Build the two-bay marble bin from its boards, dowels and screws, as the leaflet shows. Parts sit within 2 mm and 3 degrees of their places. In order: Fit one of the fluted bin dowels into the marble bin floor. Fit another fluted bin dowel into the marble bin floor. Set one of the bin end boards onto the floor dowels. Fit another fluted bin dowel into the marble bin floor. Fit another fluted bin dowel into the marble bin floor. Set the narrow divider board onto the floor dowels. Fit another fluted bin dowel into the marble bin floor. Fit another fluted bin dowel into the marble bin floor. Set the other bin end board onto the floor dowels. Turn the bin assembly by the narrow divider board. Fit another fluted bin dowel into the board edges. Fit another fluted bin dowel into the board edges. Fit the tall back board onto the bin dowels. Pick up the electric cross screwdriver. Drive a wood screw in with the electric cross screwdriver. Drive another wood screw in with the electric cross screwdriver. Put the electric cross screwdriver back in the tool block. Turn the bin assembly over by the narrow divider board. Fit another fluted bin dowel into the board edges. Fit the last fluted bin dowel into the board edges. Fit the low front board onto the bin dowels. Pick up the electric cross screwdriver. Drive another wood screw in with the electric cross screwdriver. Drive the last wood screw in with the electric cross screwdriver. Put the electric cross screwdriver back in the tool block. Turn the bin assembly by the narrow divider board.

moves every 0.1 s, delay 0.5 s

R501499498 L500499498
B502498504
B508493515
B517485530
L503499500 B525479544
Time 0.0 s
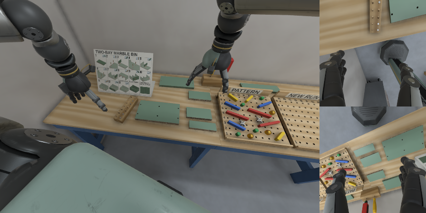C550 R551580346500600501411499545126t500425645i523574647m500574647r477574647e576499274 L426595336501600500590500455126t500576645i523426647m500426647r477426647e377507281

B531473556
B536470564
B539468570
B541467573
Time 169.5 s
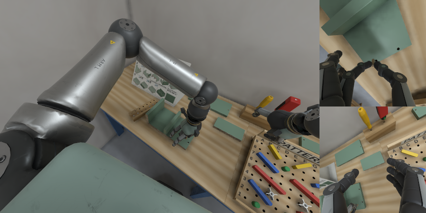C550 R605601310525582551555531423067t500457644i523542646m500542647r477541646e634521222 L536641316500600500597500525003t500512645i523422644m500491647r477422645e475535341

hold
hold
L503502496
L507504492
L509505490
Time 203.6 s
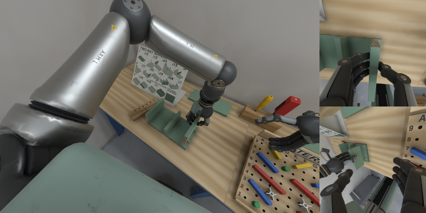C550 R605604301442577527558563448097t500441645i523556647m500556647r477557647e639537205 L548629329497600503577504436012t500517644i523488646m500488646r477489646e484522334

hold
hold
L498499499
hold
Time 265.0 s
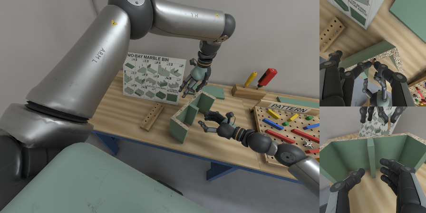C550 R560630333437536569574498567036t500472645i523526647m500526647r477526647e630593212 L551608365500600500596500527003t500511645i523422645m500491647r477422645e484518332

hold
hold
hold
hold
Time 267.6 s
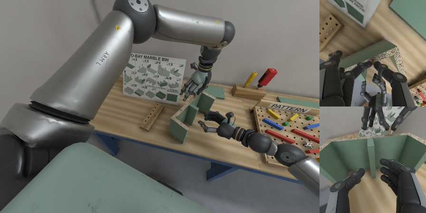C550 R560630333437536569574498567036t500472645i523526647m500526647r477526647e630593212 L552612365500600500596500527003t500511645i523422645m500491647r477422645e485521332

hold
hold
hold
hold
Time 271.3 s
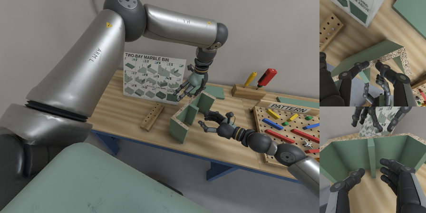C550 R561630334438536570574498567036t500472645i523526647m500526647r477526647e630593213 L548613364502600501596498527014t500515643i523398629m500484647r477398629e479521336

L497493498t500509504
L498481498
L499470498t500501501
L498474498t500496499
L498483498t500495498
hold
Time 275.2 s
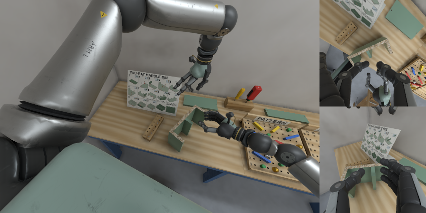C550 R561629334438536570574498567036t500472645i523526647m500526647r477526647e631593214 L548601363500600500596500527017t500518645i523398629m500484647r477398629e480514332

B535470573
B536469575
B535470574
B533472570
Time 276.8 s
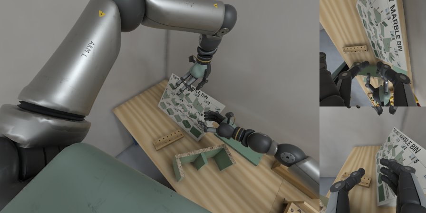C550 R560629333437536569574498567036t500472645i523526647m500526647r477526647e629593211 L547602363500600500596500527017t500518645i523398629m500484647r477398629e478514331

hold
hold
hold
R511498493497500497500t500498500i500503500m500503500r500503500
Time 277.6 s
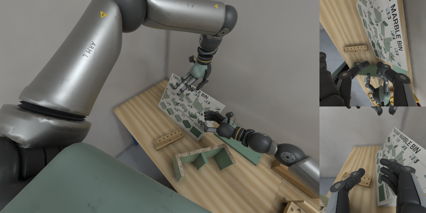C550 R560629333437536569574498567036t500472645i523526647m500526647r477526647e630593212 L547602363500600500596500527017t500518645i523398629m500484647r477398629e479514332

R546522510479500481500t500487500i500512500m500512500r500512500
R545525514478500479500t500487500i500513500m500513500r500512500
R543526515477500479500t500487500i500512500m500513500r500512500
R541528516477500479500t500487500i500512500m500512500r500512500
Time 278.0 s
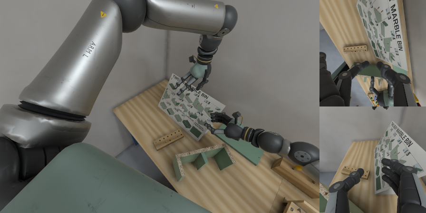C550 R573631330442550564574498567048t500467645i523532647m500532647r477532647e634584212 L547602363500600500596500527017t500518645i523398629m500484647r477398629e479514332

R540530516478500478500t500487500i500512500m500512500r500512500
R536533514480500480500t500487500i500512500m500512500r500512500e467483569
R532535512482500482500t500487500i500512500m500512500r500512500e460483567
R526536510485500484500t500489500i500512499m500512499r500512499e453491559
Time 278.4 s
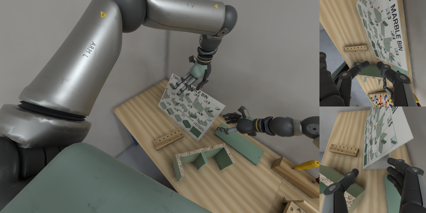C550 R594642333460581544574500567076t500453645i523546647m500546647r477546647e632578232 L547602363500600500596500527017t500518645i523398629m500484647r477398629e479514332

R519539508488500487500t500488500i500511500m500511499r500511500e445502554
R510533504493500491500i500508500r500508500e455507538
R503521502t500494499i500504500e472508520
R499511499r500501500
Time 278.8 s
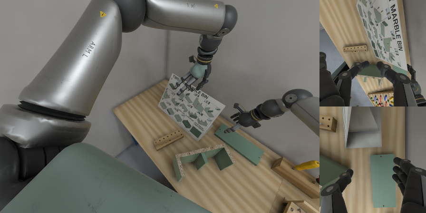C550 R612656338485598515574501567105t500439645i523561647m500561647r477560647e620571259 L547602363500600500596500527017t500518645i523398629m500484647r477398629e479514331

hold
hold
Rt500499500
hold
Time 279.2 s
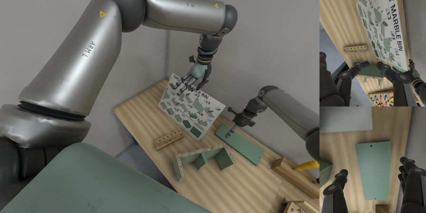C551 R620670341499600500575501566126t500426646i523574647m500574646r477574647e605572274 L547602362500600500596500527017t500518645i523398629m500484647r477398629e479514331

hold
hold
R497499497
hold
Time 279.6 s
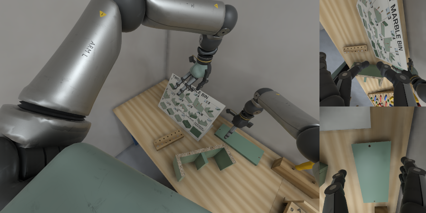C550 R620673341500600500575500567126t500425645i523574647m500574646r477574647e604573275 L547602363500600500596500527017t500518645i523398629m500484647r477398629e479514332

hold
hold
R506504491
R513510483
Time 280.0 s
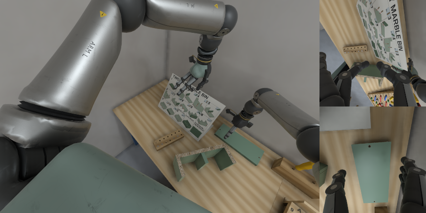C550 R620673341500600500575500567126t500424645i523574647m500574646r477574647e605573274 L547602363500600500596500527017t500518645i523398629m500484647r477398629e479514331

R518513478500501500500
R518513478
R518514477
R517513479
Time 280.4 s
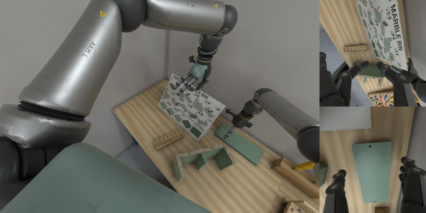C550 R620673341500600500575500567126t500424645i523574647m500574646r477574647e606574273 L547602363500600500596500527017t500518645i523398629m500484647r477398629e479514331

R513512484
R507511490
R502509495
R499508497
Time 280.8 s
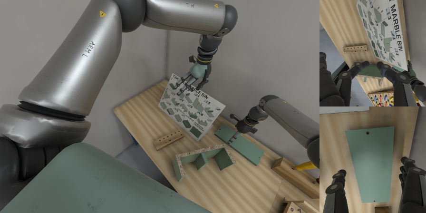C550 R628679332500600500575500566126t500424645i523574647m500574646r477574647e612577266 L547602363500600500596500527017t500518645i523398629m500484647r477398629e479514331

R498507498
R498505499
R498503499
hold
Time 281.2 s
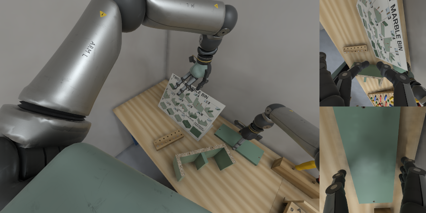C550 R633685327500600500575500566126t500424645i523574647m500574646r477574647e613580264 L547602363500600500596500527017t500518645i523398629m500484647r477398629e479514331

hold
hold
hold
hold
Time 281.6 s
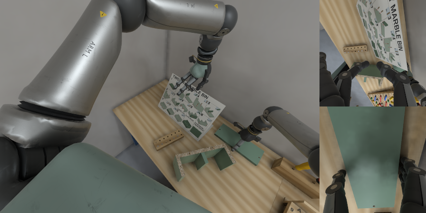C550 R633688326500600500575500566126t500424645i523574647m500574646r477574647e612582265 L547602363500600500596500527017t500518645i523398629m500484647r477398629e479514331

hold
R499498499
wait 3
R498499498500501500500t500504500i500497500m500496500r500497500
Rt500505500i500495500m500494500r500495500
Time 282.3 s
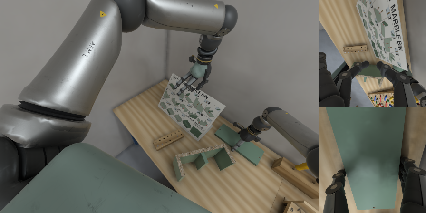C550 R633688327500600500575500566126t500424645i523574647m500574646r477574647e611582265 L547602363500600500596500527017t500518645i523398629m500484647r477398629e479514331

R498499498t500505500
Rt500504500i500496500m500495500r500496500
Rt500499500i500496500m500495500r500496500
Ri500495500m500495500r500496500
Ri500496500m500499500r500496500
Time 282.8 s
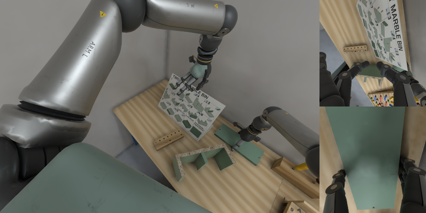C550 R633689327500600500576500565126t500426645i523572647m500572647r477572647e611582265 L547602363500600500596500527017t500518645i523398629m500484647r477398629e479514331

Ri500496500m500501500r500496500
Ri500496500r500496500
Rt500502500i500501500m500499500r500501500
Rt500518504i500493502m500490502r500493502
Rt500536505i500484503m500481503r500484503
R499499498t500549502i500474503m500475503r500474503
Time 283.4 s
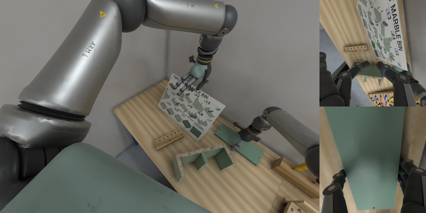C550 R633689327500600500576500565120t500427645i523565647m500565646r477565647e611582265 L547602363500600500596500527017t500518645i523398629m500484647r477398629e479514331

R499496498500499500500i500474502m500475502
R499484497500498500500t500546501i500473502m500473502r500473502
R499468496500495500500t500546500
R499455486500485500500e529470481
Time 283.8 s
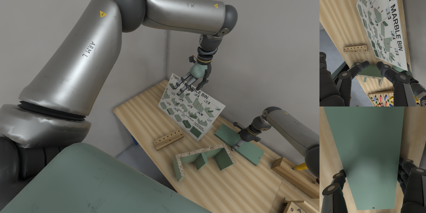C550 R633689327500600500576500565116t500430645i523564647m500564647r477564647e611582265 L547602363500600500596500527017t500518645i523398629m500484647r477398629e479514331

R497451475500474500500e534467472
R497455470500468500500
R497461471500467500500
R498466473499467500500
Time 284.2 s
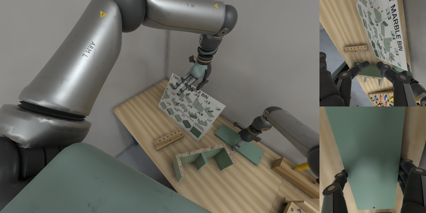C550 R633687326500600500575500567114t500432646i523563647m500564647r477564647e613581263 L547602363500600500596500527017t500518645i523398629m500484647r477398629e479514331

R498468476499467501500
R499470478499467501500e510472484
R499471478499467500500e508465487
R498472478500468500500e506469486 Le504503500
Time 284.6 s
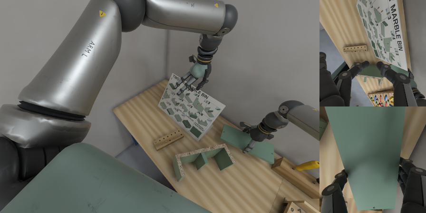C550 R632666317501600501543499590114t500432646i523563647m500564647r477564647e629565247 L547601363500600500596500527017t500518645i523398629m500484647r477398629e479514331

R498472478500468500500e505472484
R498473479499468500500e504476485
R497474480499468500500e503481485
R497475481500468500500
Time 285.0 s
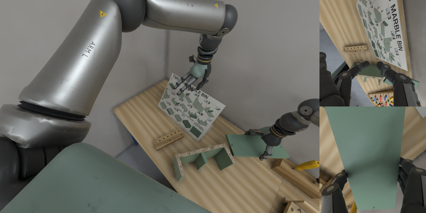C550 R632654306500600500495500600114t500432645i523563647m500564647r477564647e635554237 L547601363500600500596501527017t500518645i523398629m500484647r477398629e479514331

R497475480500468500500
R495475480499468500500e501485486
R493476480499468500500e500481486
R492476481500467500500e500485484
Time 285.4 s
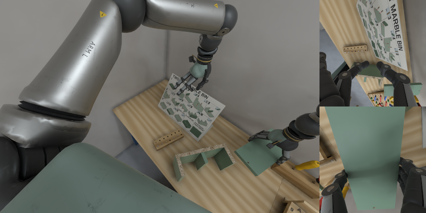C550 R631643298500600500448500585114t500432645i523563647m500564647r477564647e637543229 L547601363500600500596500527017t500518645i523398629m500484647r477398629e479514332

R490478480500468500500e500491484
R488479480499468500500e500493486
R486480481499468500500e500494487
R483482482499468500500e499491489
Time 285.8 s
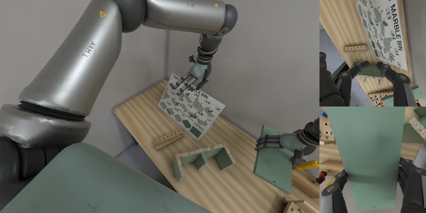C550 R630633289500600500414500551114t500432645i523563647m500564647r477564647e638537220 L547602363500600500596500527017t500518645i523398629m500484647r477398629e479514332

R479484482500467500500e497488491
R475489483500468500500e497490494
R472493486499468500500
R470498490499468501500
